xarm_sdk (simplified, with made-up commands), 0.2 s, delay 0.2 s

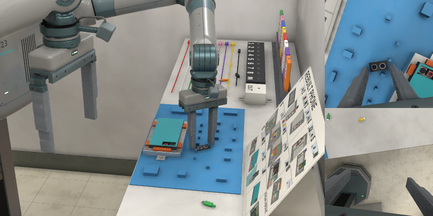R 523 -323 314, 0 0 -100, 0 -100 0, 128. L 579 214 18, 0 0 -100, -66 -75 0, 49. Base. Camera 1047 -1011 768, -39 81 -44, 90 43 -1
right.set_servo_cartesian([523.3, -323.4, 313.8, 180.0, 0.1, -0.1])
right.set_gripper_position(850)
left.set_servo_cartesian([578.7, 214.0, 17.8, -180.0, 0.0, -41.4])
left.set_gripper_position(327)
base.move(0.0, 0.0, 0.0)

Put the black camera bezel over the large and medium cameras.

right.set_servo_cartesian([523.2, -323.5, 313.8, 180.0, 0.1, -0.1])
left.set_servo_cartesian([578.5, 213.6, 13.2, -180.0, 0.0, -41.4])
